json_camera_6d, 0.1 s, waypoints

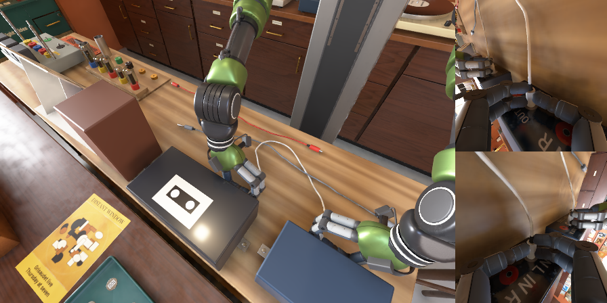R 58 108 501, 52 84 16, 58 -21 -79, 4, tips 0 -10 126, 12 11 131, -12 11 131. L 184 179 435, -63 18 76, 51 83 23, 4, tips 0 10 126, 12 -11 131, -12 -11 131. Base. Camera 500, -6 -61 -79
{"right": {"position": [0.058, 0.108, 0.501], "rotation": [0.627, -0.506, 0.593, 0.578, -0.208, -0.789], "gripper": 0.004, "thumb": [0.000, -0.010, 0.126], "index": [0.012, 0.011, 0.131], "middle": [-0.012, 0.011, 0.131]}, "left": {"position": [0.184, 0.179, 0.435], "rotation": [0.586, -0.528, 0.615, 0.510, 0.830, 0.226], "gripper": 0.004, "thumb": [0.000, 0.010, 0.126], "index": [0.012, -0.011, 0.131], "middle": [-0.012, -0.011, 0.131]}, "base": [0.000, 0.000, 0.000]}

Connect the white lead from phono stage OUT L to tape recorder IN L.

{"right": {"position": [0.058, 0.108, 0.501], "rotation": [0.626, -0.507, 0.592, 0.578, -0.208, -0.789], "gripper": 0.000, "thumb": [0.000, -0.008, 0.124], "index": [0.012, 0.008, 0.127], "middle": [-0.012, 0.007, 0.127]}, "left": {"position": [0.184, 0.179, 0.435], "rotation": [0.587, -0.527, 0.614, 0.509, 0.831, 0.225], "gripper": 0.000, "thumb": [0.000, 0.004, 0.122], "index": [0.012, -0.005, 0.125], "middle": [-0.012, -0.005, 0.125]}, "base": [0.000, 0.000, 0.000]}
